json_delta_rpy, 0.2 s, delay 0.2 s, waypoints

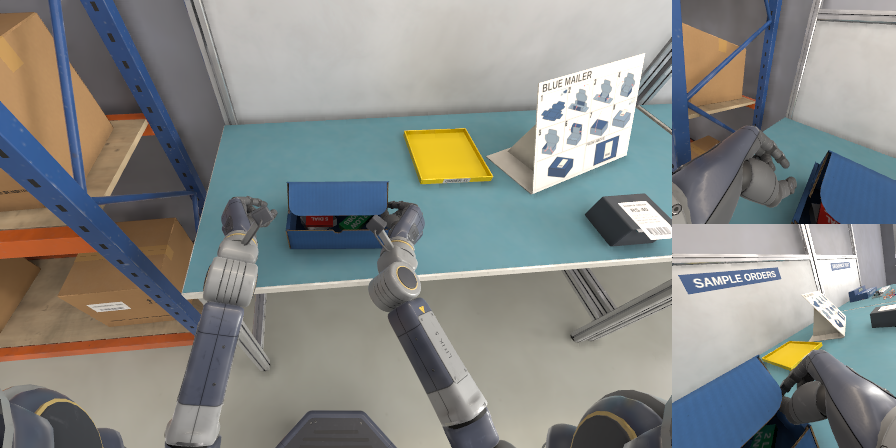R 565 -117 1016, 82 34 -46, 48 -84 24, 0, tips 19 40 124, 17 53 125, 7 45 63, -10 43 56, -22 42 51. L 536 152 1044, 70 -40 -59, -62 -75 -22, 5, tips 15 -32 124, 15 -61 126, 6 -43 74, -10 -40 66, -22 -40 59. Base. Head 0 52. Camera 107 0 1536, 62 0 -79, 0 -100 0

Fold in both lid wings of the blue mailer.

{"right": {"position": {"x": 0.6, "y": 2.4, "z": -4.4}, "rotation": {"roll": 0.0, "pitch": 0.8, "yaw": 0.9}, "thumb": {"thumb_x": -6.8, "thumb_y": 32.1, "thumb_z": -17.0}, "index": {"index_x": 7.8, "index_y": -35.5, "index_z": -22.7}, "middle": {"middle_x": 0.0, "middle_y": 0.0, "middle_z": -0.1}, "ring": {"ring_x": -0.1, "ring_y": 0.3, "ring_z": -0.2}, "little": {"little_x": 0.4, "little_y": -0.2, "little_z": 0.2}}, "left": {"position": {"x": 8.3, "y": 1.6, "z": 26.2}, "rotation": {"roll": 6.6, "pitch": 13.9, "yaw": -7.3}, "thumb": {"thumb_x": 0.5, "thumb_y": -0.4, "thumb_z": 0.3}, "index": {"index_x": -0.3, "index_y": 0.1, "index_z": 0.0}, "middle": {"middle_x": 0.0, "middle_y": -0.1, "middle_z": -0.8}, "ring": {"ring_x": 0.0, "ring_y": 0.2, "ring_z": 0.0}, "little": {"little_x": 0.0, "little_y": -0.2, "little_z": 0.0}}, "base": {"forward": 0.3, "left": -0.2, "turn_left": 0.0}}
